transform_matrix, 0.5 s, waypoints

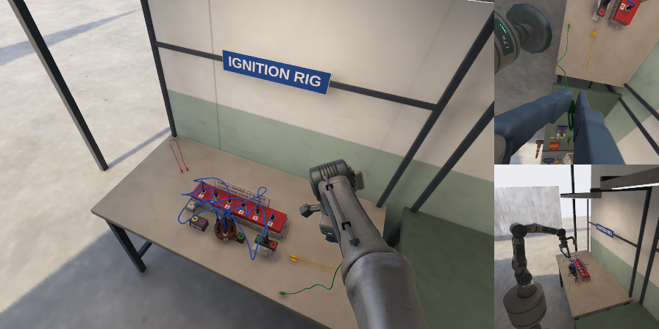R 465 -80 530, 7 -34 -94, 92 -34 20, 8. Base. Camera 70 152 1179, 70 5 -71, 8 -100 2
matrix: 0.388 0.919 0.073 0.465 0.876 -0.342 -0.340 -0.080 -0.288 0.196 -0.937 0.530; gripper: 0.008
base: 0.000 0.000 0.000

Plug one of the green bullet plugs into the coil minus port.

matrix: 0.389 0.918 0.076 0.485 0.873 -0.341 -0.348 -0.152 -0.294 0.202 -0.934 0.551; gripper: 0.000
